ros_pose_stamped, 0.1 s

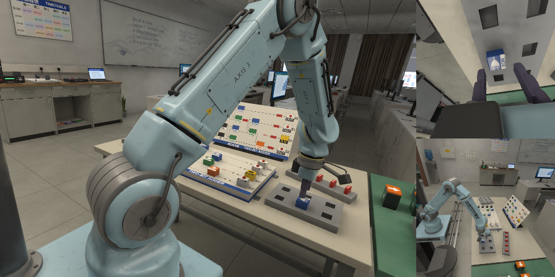R 515 -178 81, 0 0 -100, 100 -3 0, 46. Base. Camera -128 -248 415, 80 52 -31, 56 -83 7
pose: {position: {x: 0.5148, y: -0.1779, z: 0.0809}, orientation: {x: -0.718, y: -0.696, z: 0.002, w: 0.000}}
gripper: {position: 0.0458}
base: {forward: 0.0000, left: 0.0000, turn_left: 0.000}

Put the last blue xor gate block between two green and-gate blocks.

pose: {position: {x: 0.5152, y: -0.1788, z: 0.0720}, orientation: {x: -0.718, y: -0.696, z: 0.002, w: 0.000}}
base: {forward: 0.0000, left: 0.0001, turn_left: 0.000}
